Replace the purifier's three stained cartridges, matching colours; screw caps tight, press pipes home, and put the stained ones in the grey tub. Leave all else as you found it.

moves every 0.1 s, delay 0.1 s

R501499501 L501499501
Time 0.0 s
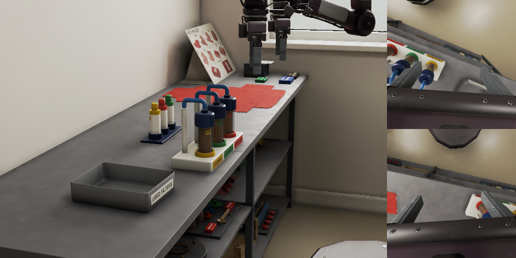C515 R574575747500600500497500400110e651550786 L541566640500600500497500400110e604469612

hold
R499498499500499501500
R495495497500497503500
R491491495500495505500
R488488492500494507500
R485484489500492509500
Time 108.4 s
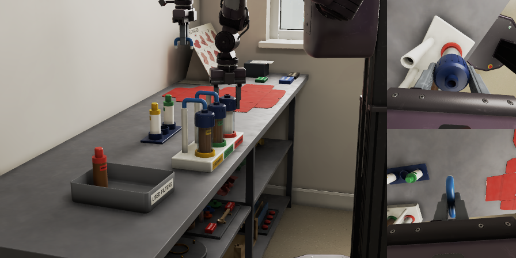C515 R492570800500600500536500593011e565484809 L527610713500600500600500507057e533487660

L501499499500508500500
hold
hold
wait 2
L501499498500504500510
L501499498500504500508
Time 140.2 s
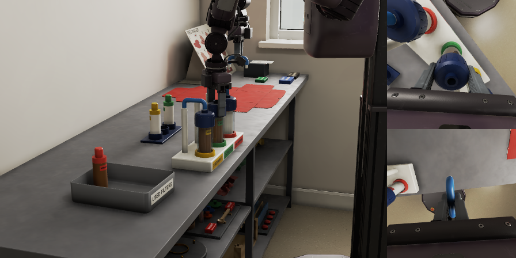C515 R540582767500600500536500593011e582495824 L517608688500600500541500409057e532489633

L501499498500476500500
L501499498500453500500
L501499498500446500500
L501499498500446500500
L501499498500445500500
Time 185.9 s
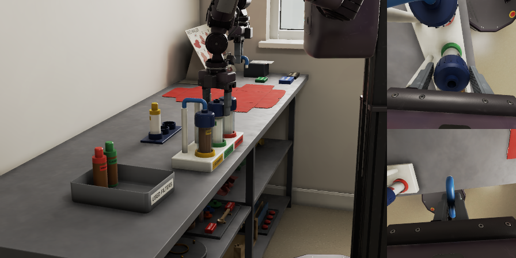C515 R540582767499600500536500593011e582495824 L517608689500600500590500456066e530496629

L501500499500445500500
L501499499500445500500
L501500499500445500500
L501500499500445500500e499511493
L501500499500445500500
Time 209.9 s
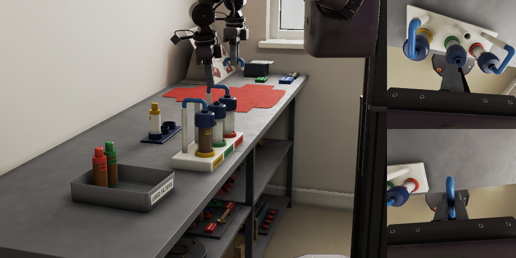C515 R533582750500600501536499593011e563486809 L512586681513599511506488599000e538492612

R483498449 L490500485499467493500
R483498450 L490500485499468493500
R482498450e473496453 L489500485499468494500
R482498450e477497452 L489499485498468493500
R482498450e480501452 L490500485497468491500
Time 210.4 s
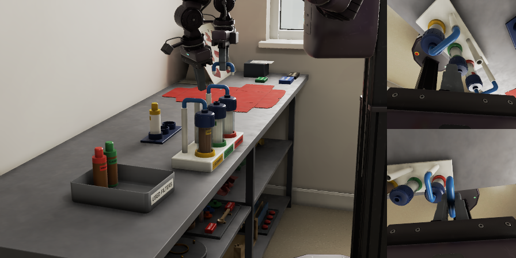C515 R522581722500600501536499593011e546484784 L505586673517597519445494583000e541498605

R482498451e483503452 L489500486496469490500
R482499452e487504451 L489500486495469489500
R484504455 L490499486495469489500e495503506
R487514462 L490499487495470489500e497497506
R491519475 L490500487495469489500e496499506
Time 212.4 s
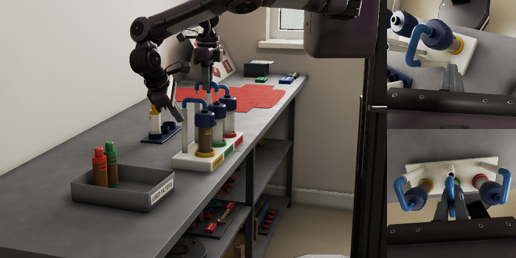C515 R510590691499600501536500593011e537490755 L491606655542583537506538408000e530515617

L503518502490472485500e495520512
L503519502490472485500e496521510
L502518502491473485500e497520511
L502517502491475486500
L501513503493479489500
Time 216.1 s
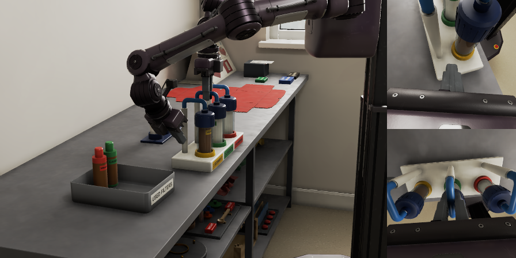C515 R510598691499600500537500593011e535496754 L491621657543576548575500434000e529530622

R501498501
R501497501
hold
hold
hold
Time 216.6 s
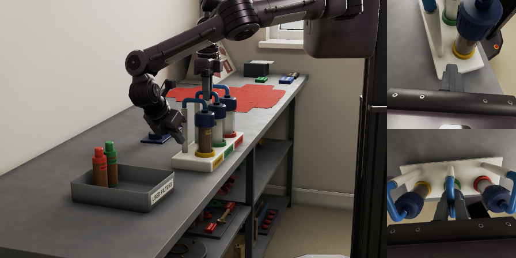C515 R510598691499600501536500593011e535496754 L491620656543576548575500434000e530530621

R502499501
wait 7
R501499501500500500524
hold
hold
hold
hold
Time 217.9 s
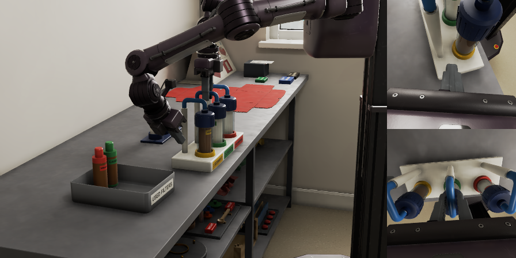C515 R510598691499600501536500593034e535496754 L491620656543576548575500434000e530529621

hold
hold
R502495501
R501487501
R500477499497500501500
R499468496493500502500
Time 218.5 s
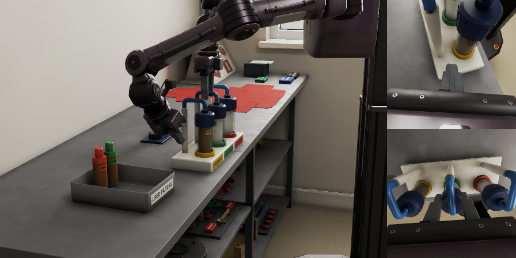C515 R510594691499600500536500593035e536493756 L491620656543576548575500434000e530530621

R494468483487500504500
R487474465482500506500
R483483455481500507500
R482491454483500506500e495512495
R486495462487500505500e496510492
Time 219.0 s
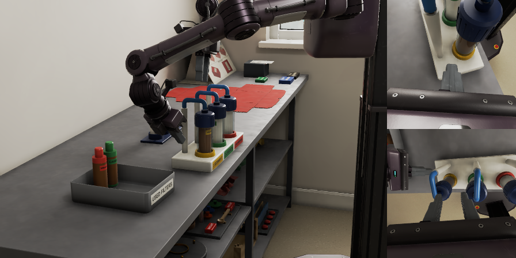C515 R503581675489596473535529589035e536494761 L491620657543576548575500434000e530530621

R492497475491500504500
R497498488495500502500
hold
hold
hold
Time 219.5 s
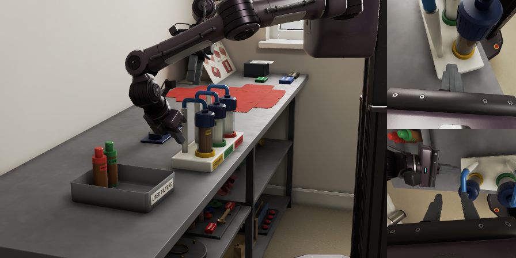C515 R500580665485591462533541585035e535496760 L491620656543576548575500434000e530529621

R501501501 L503500501
R501505501 L505505503
R501511501 L507511505
R501520501 L509518508
R501527501 L509523509
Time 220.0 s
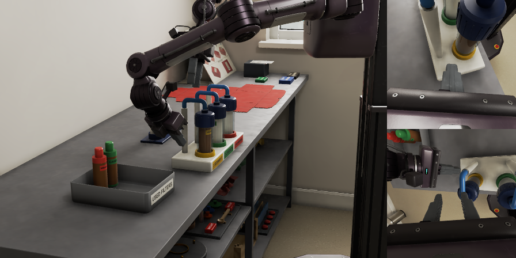C515 R499583665485591462533541585035e534499759 L492624658543576548575500434000e530533621

R501527501 L508521507
R501523501 L505516504
R502518501 L504512503
R502512501 L505513503
R500507501 L505514503499500500500
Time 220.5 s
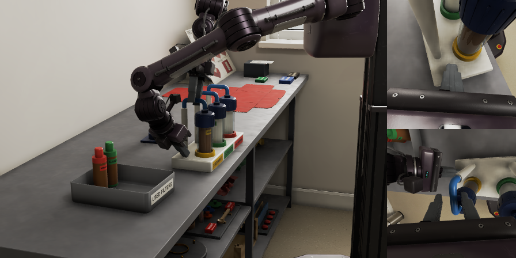C515 R500596665485591462533541585035e533506758 L494631660542576549575501434000e530537624

hold
hold
R499499501500500500465
hold
hold
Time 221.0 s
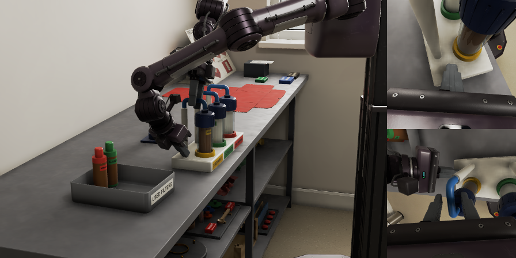C515 R500597665485591462533541585035e533506757 L494631660543576549575500434000e530537625

hold
hold
hold
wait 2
R500495501
R500490501
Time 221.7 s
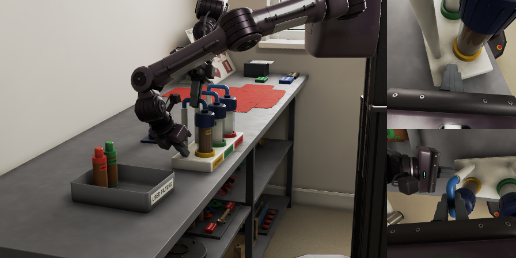C515 R500597665485591462533541585011e533506757 L494631660543576549575500434000e530537625

R500484501 L505514503
R500478501e503486503
R500472502
R501481503499500500500 L505513503
R502479510 L505507503
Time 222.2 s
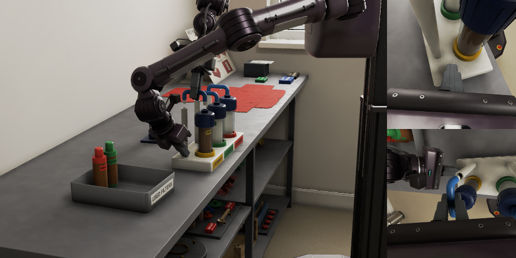C515 R500589665485591462533541585011e534501759 L494631660543576549575500434000e530537624

R506476521 L504499502
R512482534 L500486498
R517492544 L496470493500500501540
R519497548e512494543 L494456490500500501540e497473494
R519500548 L495450491500500500540e498465495
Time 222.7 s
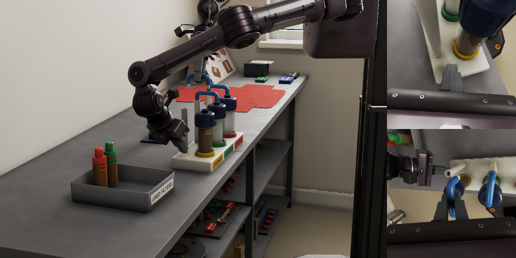C515 R505581682485591461533541585011e539495780 L492623658543576548575500434000e530530619

R518501548 L498447495500500500540e500462492
R517501548 L501448499500501500540e502464493
R517501548 L506457503502505502533e504470496
R517501548 L509468504504511505500e503476501
R517500548 L508481503507519509500e499482509
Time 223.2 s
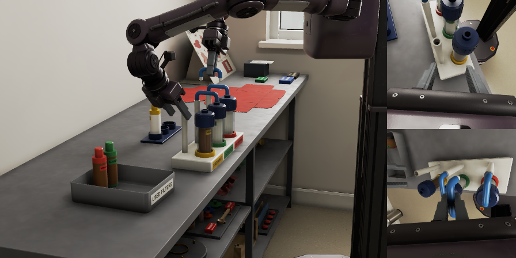C515 R515581708485591461533542585011e553495804 L491597656543577548571504430065e533511613

R517501548 L506493502509526512500e496484515
R517501548 L505498502510529513500e495485516
R516501547 L505498501510529513500e496487515
R515500544501499500500 L505498501510529513500e497489511
R514500538 L505498501510529514500e499490508
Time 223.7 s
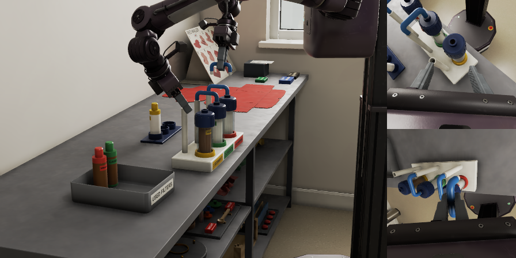C515 R524582734485591461533542585011e576501824 L494593656547579539525530408065e532503617

R511500527 L505499500510529514500e499494506
R507500516 L505499500510529513500e500495504
R503500507 L504500500510528513500e501496501
L504500500510528514500e502496498
L505499501510529514500e502498496
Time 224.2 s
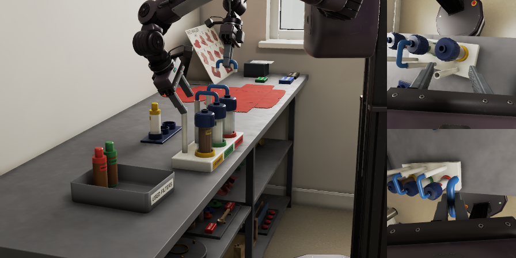C515 R528582745485591462533541585011e585505828 L496593657544585529465546419065e534499616

L505499501510529513500e503498495
L505499502510529513500e503500494
L504499502510529514500e504500492
L504500502510529514500e505501490
L504499502510529513500e505502490
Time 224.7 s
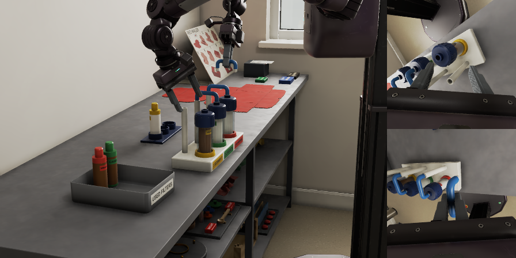C515 R528582745485591462533541585011e585505828 L497593658536590523418543462065e537498611

L504499502510529513500e505503490
L504499502510529513500e507501488
L504499502510528513500e507502488
L504499502510528513500e507504488
L504499502509530511500
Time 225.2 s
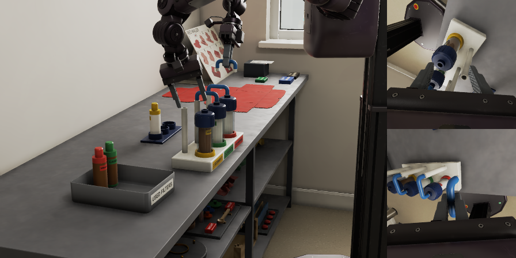C515 R528582745485591462533541585011e585505828 L499593660526594524404522519065e541499603

L505499502507531509500
L506498502505532507500e496499506
L506499502504533506500
L506499501503533505500
L506498501503533505500
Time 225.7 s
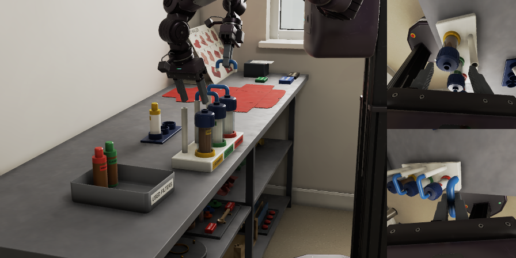C515 R528582745485591462533541585011e585505828 L501592661526595519432504573065e540497606

L506498501503533505500
L506499501503533505500e495497510
L505499501503533505500
L505499500503533505500
L504499501503533506500
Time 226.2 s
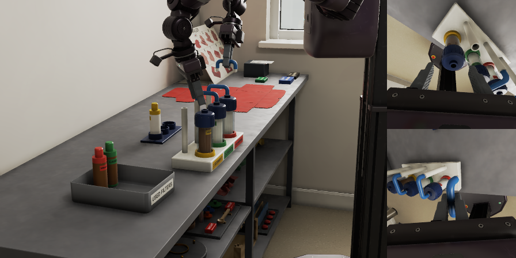C515 R528582745485591462533541585011e585505828 L504592661526596508488495599065e539493611

L504499501503532506500e499495506
L505499501503532505500e499499503
L504498501503533505500
L504499501503533505500
L504499501503533505500e500500499
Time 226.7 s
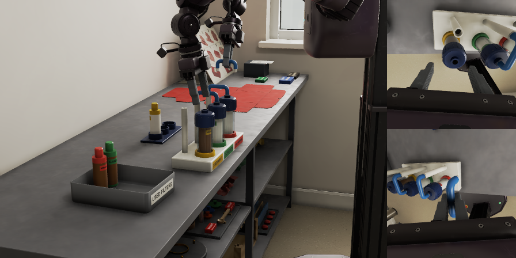C515 R528582745485591462533541585011e585505828 L506591662518598500550491586065e540490612

L504499502503533505500e501502496
R501500499 L504499501503533505500e503496498
L504498502503533505500e503499496
L504498503503532505500e502504493
L504499502503531505500
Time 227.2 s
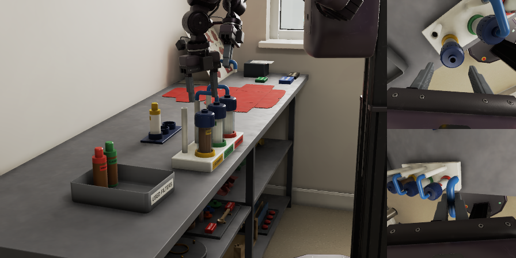C515 R528582745485591462533541585011e584505828 L507591664507600497592495539065e541490609

L503499502503528504500
L503499502502521503500
L503499500501513502500
L501499500501506501500e500504497
hold
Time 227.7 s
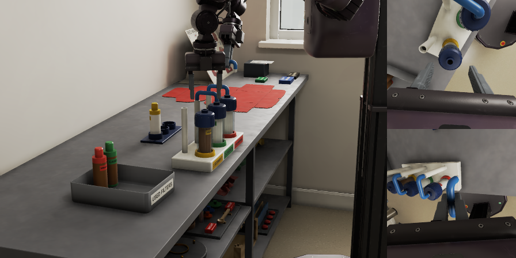C515 R528582745485591462533541585011e584505828 L508591664500600500600500500065e543490606

hold
hold
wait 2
R501499499 L501500499
R501499498 L500500498
L500500498
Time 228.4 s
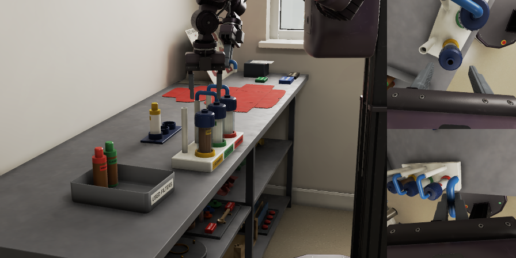C515 R528582745485591462533541585011e584505828 L508591664500600500600500500065e543490606

hold
hold
L501506499
L501514499
L501521499e491519501
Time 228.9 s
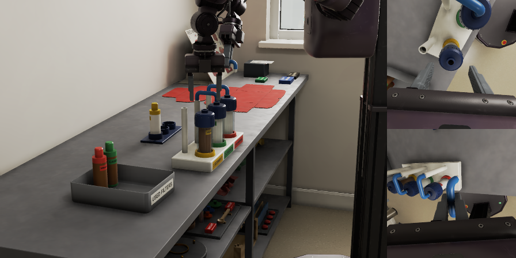C515 R528582744485591462533541585011e584505828 L508594664500600500600500500065e542492606

L500526499500499501500e491523499
L500528499
L501525499
L502519499
L501513500
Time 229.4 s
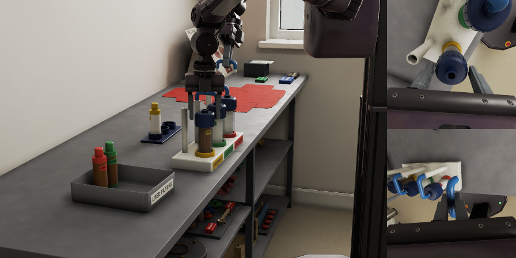C515 R528582744485591462533541585011e584505828 L508608664500600500600500500065e538501607

L501506500
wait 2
L501499499500500500483
hold
L501500500
hold
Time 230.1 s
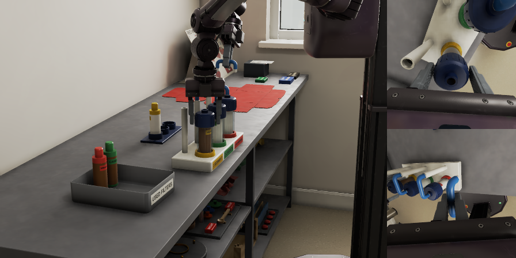C515 R528582744485591462533541585011e584505828 L508609664500600500600500500059e538502607

hold
hold
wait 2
L501500500501477500500
L501499500501454500500
L501499500500445500500
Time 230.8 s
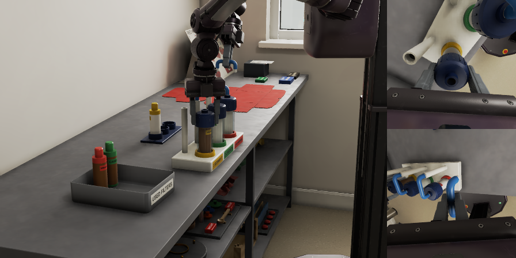C515 R528582744485591462533541585011e584505828 L508609664500600500594500533056e538504606

L501499500500445500500e499509498
L501499500501445500500
L501499500501445500500
L500499499501445500500
L500499499501445500500e500507499
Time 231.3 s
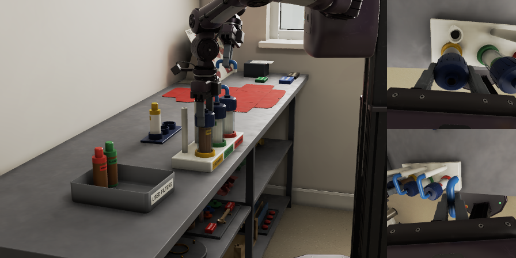C515 R528582744485591462533541585011e584505828 L508609664500600500518500598056e538510604

L500499499500445500500
L500499499500445500500
L500499499501445501500
L500499499500445501500e500507499
L500499498500446501500e499498502
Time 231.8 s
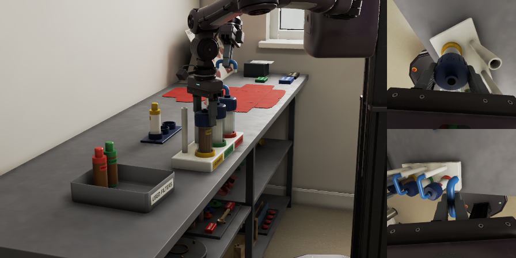C515 R528582745485591462533541585011e584505828 L508609664500600500424500565056e538514603

L501499498500446501500
L501499498500445501500e500496501
L501499498500445501500e499493503
L501499498500446500500
L501499498500446500500e499501501
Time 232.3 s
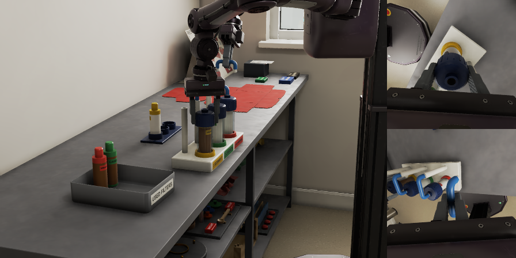C515 R528582745485591462533541585011e584505828 L508609664500600500405500467056e538513603

L502499498500445500500e499498502
L502499498500445500500
L502499498500446500500e500506500
L502499498500449500510
L502500498500468500509
